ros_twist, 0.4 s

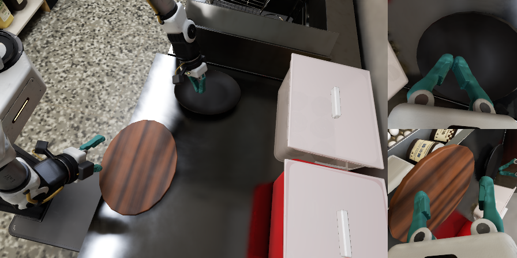R 282 81 897, 29 69 -67, 0 70 72, 72. L 500 375 877, 42 -23 -88, -76 44 -48, 0. Camera 519 -92 1514, -1 45 -89, 97 21 9

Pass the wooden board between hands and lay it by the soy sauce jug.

right_twist: {linear: {x: -0.009, y: -0.002, z: -0.001}, angular: {x: 0.07, y: 0.04, z: 0.00}}
right_gripper: {position: 0.072}
left_twist: {linear: {x: 0.010, y: -0.001, z: -0.011}, angular: {x: -0.03, y: -0.01, z: 0.07}}
left_gripper: {position: 0.000}
